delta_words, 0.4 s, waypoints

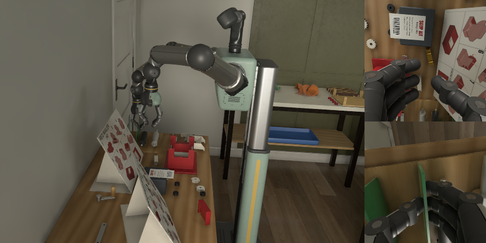R -214 843 2130, 9 100 0, 99 -9 -6, 0, tips 0 -8 144, 23 7 146, 0 7 146, -23 7 146. L -111 602 1579, 1 100 1, -100 1 3, 14, tips 0 17 145, 23 -15 146, 0 -15 146, -23 -15 146. Base. Camera 909, 2 35 94, 100 -6 0

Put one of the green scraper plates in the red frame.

R right 1 up 15 near 2t500533476i500481490m500480490r500481490 L right 0 open 1t500501500i500500500m500500500r500499500 B500500500
